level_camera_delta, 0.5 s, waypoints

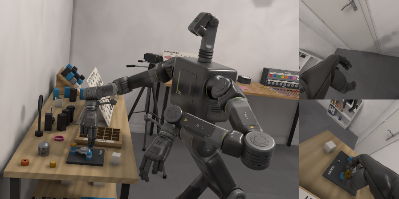R -186 622 1372, 0 100 1, 13 1 -99, 30, tips 15 24 124, 24 69 125, 6 69 125, -10 39 64, -21 39 59. L 78 556 1007, 0 100 0, 50 0 86, 45, tips 15 -17 124, 24 -77 126, 7 -76 126, -10 -40 66, -22 -39 60. Base. Camera 690, 4 27 96, 99 -14 0

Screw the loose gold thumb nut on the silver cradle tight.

R499500499499389499499t500500500i500500500m500500500r500501501l500500500 L500500500500500500501t500500500i500501499m500500499r500500500l500500500 B500500500
